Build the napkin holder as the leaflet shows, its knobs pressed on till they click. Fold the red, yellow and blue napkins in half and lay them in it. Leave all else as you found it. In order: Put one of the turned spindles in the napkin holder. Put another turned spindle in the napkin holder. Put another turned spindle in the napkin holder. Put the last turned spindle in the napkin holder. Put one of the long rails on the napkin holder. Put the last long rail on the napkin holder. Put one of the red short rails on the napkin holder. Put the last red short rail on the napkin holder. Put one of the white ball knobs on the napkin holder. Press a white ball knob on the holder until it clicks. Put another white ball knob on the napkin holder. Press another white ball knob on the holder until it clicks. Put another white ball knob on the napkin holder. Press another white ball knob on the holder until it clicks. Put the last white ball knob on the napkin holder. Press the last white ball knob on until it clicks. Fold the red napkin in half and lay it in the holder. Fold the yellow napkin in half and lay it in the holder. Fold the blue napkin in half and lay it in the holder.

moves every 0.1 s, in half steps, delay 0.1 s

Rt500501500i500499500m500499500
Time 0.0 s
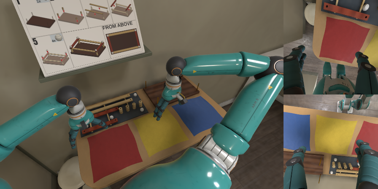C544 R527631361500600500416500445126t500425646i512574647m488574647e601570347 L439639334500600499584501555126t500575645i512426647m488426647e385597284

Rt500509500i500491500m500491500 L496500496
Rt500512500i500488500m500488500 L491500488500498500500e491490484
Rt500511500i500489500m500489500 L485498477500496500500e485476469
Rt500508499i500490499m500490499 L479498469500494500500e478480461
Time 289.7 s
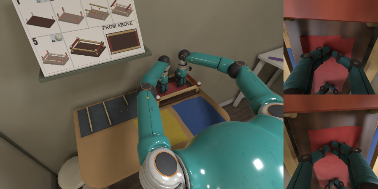C544 R562670453500600500541500409003t500489646i512509646m488509646e623612411 L530672438500600500460500591003t500511646i512491646m488491646e501611369

R504504493 L503502495
L501502496i500499500m500500501
R501504498
hold
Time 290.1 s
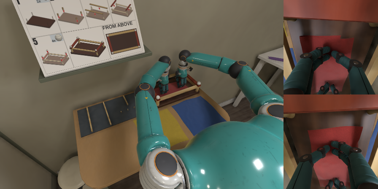C544 R562670452500600500541500409003t500489646i512509646m488509646e624612411 L530672436500600500460500591002t500510645i512491646m488491646e499611368

Li500499500
Lm500499500
Lt500501500
R501504498 L502502499i500500501
R503504495 L503502497
R504504493 L503502495
R504504491 L502502493
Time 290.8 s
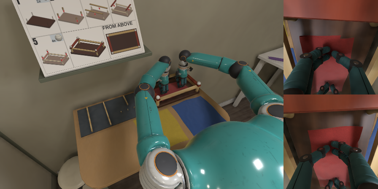C544 R562670452500600500541500409003t500489646i512509646m488509646e625612411 L531672436500600500460500591003t500511645i512491646m488491647e499611368

R504504491 L502502493i500499500
R504504491 L502502493
R504504491 L502502493
R504504491 L504502493
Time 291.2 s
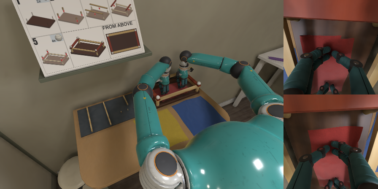C544 R563670450500600500541500409003t500489646i512509646m488509646e627612410 L531672435500600500460500591003t500511645i512491646m488491647e497611368

R504504493 L504502493
R505504495
Li500499500
L500502500i500498501
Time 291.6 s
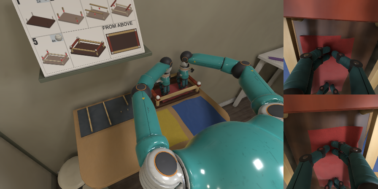C544 R564670449500600500541500409003t500489646i512509646m488509646e628612410 L532672433500600500460500591003t500511645i512491646m488491647e495611368

Lt500499500
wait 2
R502502499 L500500500
R500498500 L500498500t500500501
R500496500 L500494500
R500492500 L500492500
R500492500 L500492500i500501500
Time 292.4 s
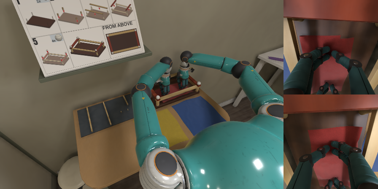C544 R564670449500600500541500409003t500489646i512509646m488509646e628612410 L532671433500600500460500591003t500510646i512490647m488490647e495611368

R500494500 L500494500t500500499
R500496500
hold
hold
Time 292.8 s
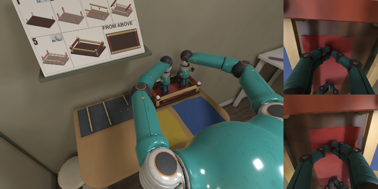C544 R564668449500600500541500409003t500489646i512509646m488509646e628611410 L532670433500600500460500591003t500510646i512490647m488490647e495610368

hold
R501500502t500492499i500509500m500509500 L497500503t500509500i500492500m500492500
R500500506t500488499i500513500m500513500 L495500505498500501500t500513500i500488500m500488500
R499500511498500499500 L494500508m500489500
R502500514t500494500 L492500510498500499500i500493500
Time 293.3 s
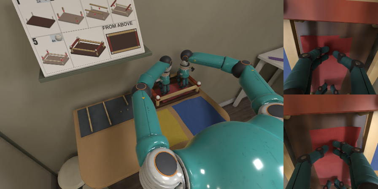C544 R564668449500600500541500409019t500481645i512517646m488517646e627611410 L531670434500600499460501591019t500519645i512483647m488483647e496610368

R500502515498500499500 L490500511498500499500
R500502516498500499500 L490500511498500499500
R500500516498500499500 L490500511498500499500
R500500515498500499500 L492502510498500499500
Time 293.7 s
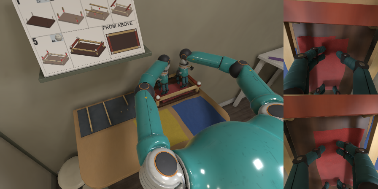C544 R564668453501600498540497409028t500477645i512522646m488522646e624612411 L529670436501600498460503591027t500523645i512479647m488478647e500611368

R500504508 L496504507
R502508506 L497506503
R501508504500500500500 L498508501
R500508500 L498508501
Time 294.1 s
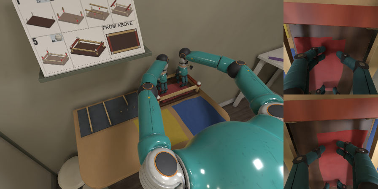C544 R564669455502600497540496409028t500477645i512522646m488522646e622612411 L528671437502600497460504591028t500523645i512478647m488478647e502611369

R499506498 L500506500
R500504500 L500504500
R500506500 L500504500
L500506500
R500506500
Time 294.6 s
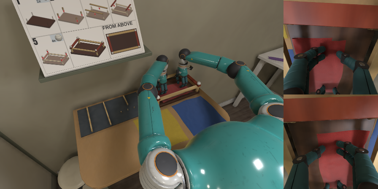C544 R564670455502600497541497409027t500478645i512522646m488522646e622613411 L528672437502600497460503591027t500523645i512478647m488478647e502612369

Li500499500
Rt500499501 Lt500500501
L500506500498500501500
Rt500498501
hold
Rt500503500i500497500m500496500 Lt500496500i500504500m500504500
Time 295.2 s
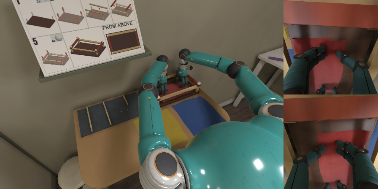C544 R564670455501600497541497409027t500478645i512522646m488522646e622613411 L528672437501600497459504591027t500523645i512478647m488478647e503612369

Rt500504500i500496500 Lt500495500i500505500m500505500
Rm500496500 Lt500495500i500505500m500505500
Rt500504500i500496500m500495500 Lt500496500i500505500m500505500
Rt500504500i500496500 Lt500493498i500506498m500506498
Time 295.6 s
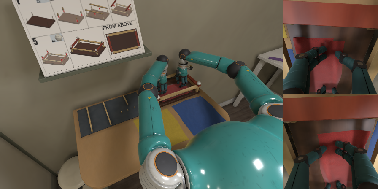C544 R564670455501600497541497409020t500481645i512518646m488518646e622613411 L528672438501600497459503591018t500518645i512482647m488483647e503612369

Rt500499500i500501500m500499500 Lt500485494i500512496m500512496
Rt500507498i500495499m500494498 Lt500481492i500515494m500515494
Rt500515494i500489496m500488496 Lt500488494i500510496m500510496
Rt500520491i500484494m500485494 Lt500497499i500504499m500504499
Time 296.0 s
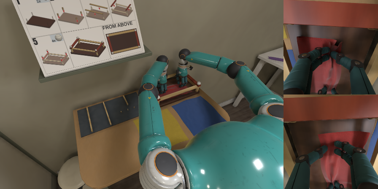C544 R564670455502600497541496409012t500486644i512515646m488514646e622613411 L528673437502600496460504591000t500505641i512493643m488493643e503612369

Rt500514493 Lt500500501i500501500m500501500
Rt500504499i500495499m500495499 Lt500502502i500499501m500499501
Rt500498503i500500502m500499501 Lt500503502i500498501m500498501
Rt500495504i500503502m500502502 Lt500504502i500498501m500498501
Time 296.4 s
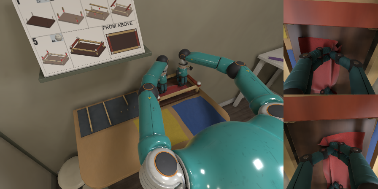C544 R564671455502600497541496409000t500499638i512505642m488505642e622613411 L528672437502600496460504591000t500506642i512492644m488493644e503612369

Rt500495504i500503502 Li500498502m500498502
Rt500495503m500502501 Lt500504502i500498502m500498502
Rt500496503i500503502m500502502 Li500498502
Rt500497502m500503502 Lm500498501
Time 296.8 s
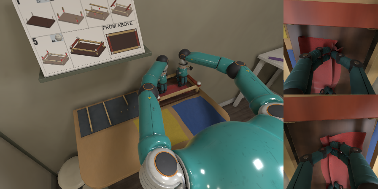C544 R564671455502600497541496409000t500494643i512507644m488506644e622613411 L528672437501600496459504591001t500510644i512491645m488491645e503612369

Rt500497502
hold
R500502500 L500502500
R500500500 L500500500502500499500
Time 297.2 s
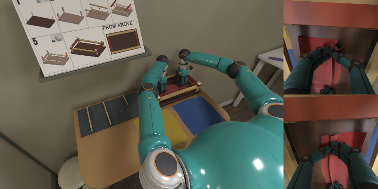C544 R564670455502600497541496409000t500492644i512508645m488507645e622613411 L528672437501600496459504591002t500510644i512491646m488491646e503612369

R500496500502500501500 L500496500502500501500
R500492500505500503500t500498501 L500492500504500501500
R502486499505500503500 L502486499504500501500
R502484499t500495501i500504501m500505501 L501484498502500501500t500504501i500496500m500496500
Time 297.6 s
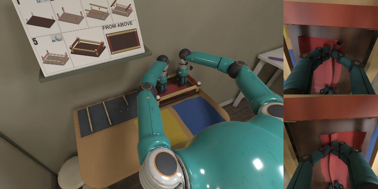C544 R564669455500600499541499409001t500491645i512509646m488509646e624612411 L528671437501600499460502591005t500511645i512490646m488490646e500611368

R501482498502500501500t500494501i500505501m500506501 L501482498502500501500
R501484496t500495500 L501482496
R501482496t500497500 L501482496
R501482496 L501484496
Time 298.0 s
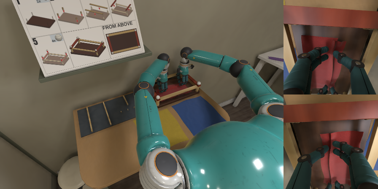C544 R564666454500600500541500409011t500485646i512513647m488514647e625610411 L529667437500600500459500591011t500515645i512486646m488486646e498608368

R501484496 L503486495
R501486496 L503486495
R501488498 L503488497
R501492498 L502492499
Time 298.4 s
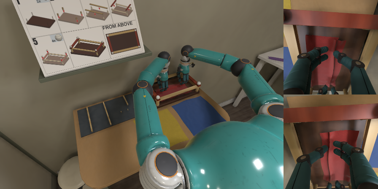C544 R565662453500600500541500409013t500485646i512514647m488514647e626609410 L529664436500600500459500591012t500515646i512486646m488486646e497607368

L500496500
hold
hold
hold
R501502502t500496500i500504500m500504500 L500504500t500504500i500496500m500496500
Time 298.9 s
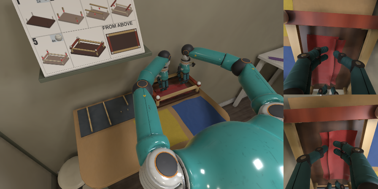C544 R565661453500600500541500409013t500484646i512514647m488514647e626608410 L529663436500600500459500591012t500515646i512486646m488486646e497607368

R499506502498500499500 L499506502
R497512503t500497500 L498510507498500499500
R495514505 L498514509
R497516505498500499500 L500516508498500499500
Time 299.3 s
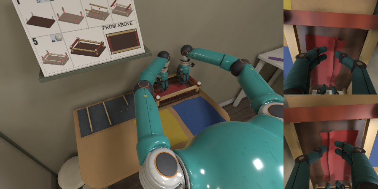C544 R564663454500600499541499409020t500481646i512518647m488518647e625609411 L529665437501600499459501591019t500519646i512482646m488482646e499608368

R497516505 L499516511
R497514503 L498514509498500501500
R499512502 L497512505
R500512500 L499510502
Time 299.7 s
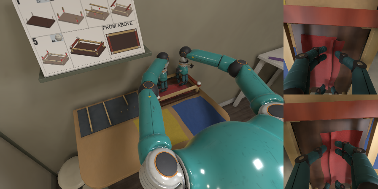C544 R564667454501600498541498409020t500481646i512518647m488518647e623611411 L528668438501600497459503591020t500519646i512482646m488482646e504609369

R500512500 L500512500
R498510501 L500512500
R500510500 L500512500
R500510500 L500510500
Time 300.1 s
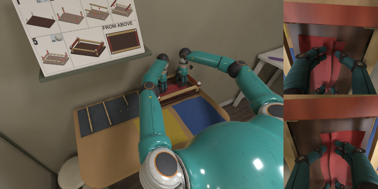C544 R563669454501600498541498409020t500481646i512518647m488518647e623612411 L528670438501600498459503591020t500519646i512482646m488482646e504611369

R500510500 L500508500
L500506500
hold
hold
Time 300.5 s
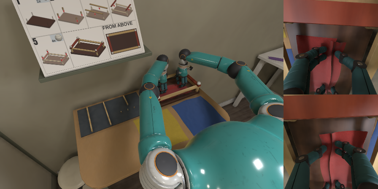C544 R563670454501600498541498409020t500481646i512518647m488518647e623613411 L528672438501600498459503591020t500519646i512482646m488482646e504611369

hold
Rt500505500i500494500m500494500 Lt500495500i500505500m500504500
hold
Rt500505500m500494500 Lt500495500
Rt500505500i500494500m500494500 Lt500495500i500505500m500504500
Rt500505500i500494500m500494500 Lt500495500i500505500m500504500
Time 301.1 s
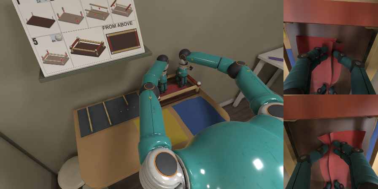C544 R563670454501600498541498409011t500486646i512513647m488513647e623613411 L528672438501600498459503591012t500514646i512486647m488485646e504611369

Rt500505500i500494500m500494500 Lt500495500i500505500m500504500
Rt500505500i500494500m500494500 Lt500495500i500505500m500504500
Rt500505500i500494500m500493500 Lt500495500i500505500m500504500
Rt500506499i500494499m500493499 Lt500495500i500505500m500504500
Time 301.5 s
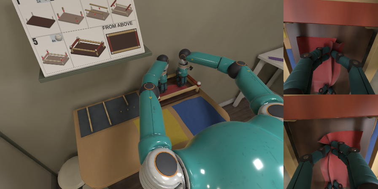C544 R563670454501600498541498409000t500491646i512507647m488508647e623613411 L528672438501600498459503591001t500509646i512491647m488489646e504611369

Rt500506499i500494499m500494499 Lt500495500i500505500m500504500
Rt500503499i500496499m500496499 Lt500494499i500506499m500505500
Rt500508497i500493497m500493497 Lt500497499i500507499m500505500
Rt500513494i500488495m500488495 Lt500498499i500504499m500506500
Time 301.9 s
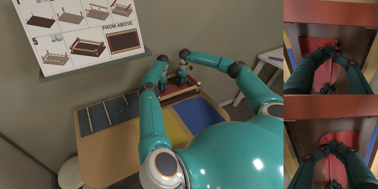C544 R563670454501600498541498409000t500492647i512505648m488505648e623612411 L528671438501600498459503591000t500506647i512494648m488492648e504611369

Rt500516492i500486493m500486493 Lm500507499
Lt500493497i500506497m500504498
Lt500487495i500510496m500508496
Lt500483492i500513494m500511494
Lt500483492
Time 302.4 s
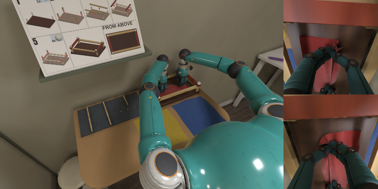C544 R563670454501600498541498409000t500492646i512504648m488504648e623613411 L528671438501600498459503591000t500506647i512495648m488494648e504611369

hold
Li500513494
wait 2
R502500501 L498500501
R502496501 L498496501
R500492500 L500492500502500501500
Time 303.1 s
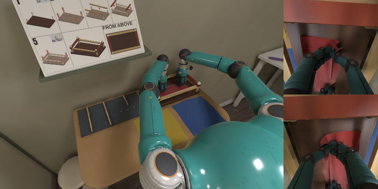C544 R564670454501600498541498409000t500492646i512504648m488504648e623612411 L528671438501600498459503591000t500505647i512495648m488494647e504611369

R500488500502500501500 L500490500t500484492
R500486500505500503500e512486499 L499486498504500501500
R501484498505500503500 L501484496504500501500
R503484495504500501500 L501484496505500503500
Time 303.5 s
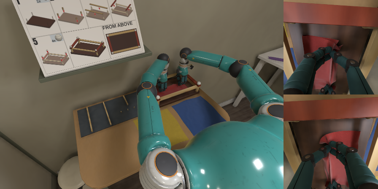C544 R564667454500600500541501409000t500492646i512504648m488504648e625610411 L529668438500600501459499591000t500505647i512495648m488494647e500609368

R503484495507500502500 L501484496507500502500
R503484495507500502500 L502484493507500502500
R504484493507500502500 L502484491505500503500
R504484493505500503500 L502484491505500503500
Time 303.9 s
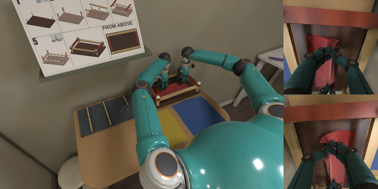C544 R564663453498600506541506409000t500492646i512504648m488504648e629608410 L529665437498600505460494591000t500505647i512495648m488494647e495607368

R505484495505500503500 L502484493507500502500
R505484495507500502500 L502484493507500502500
R503484495507500502500 L500484494505500503500
R503486495505500503500 L500486494505500503500
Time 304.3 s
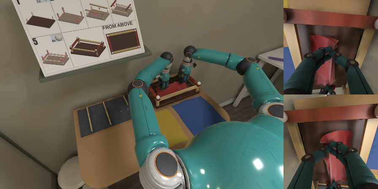C544 R565660452496599510541510409000t500492646i512504648m488504648e632607410 L529662436496599510460489591000t500505647i512495648m488494647e492605367

R503490495503500503500 L500490494
R503492497502500501500 L501492496502500501500
L501494498
R502498499502502499500
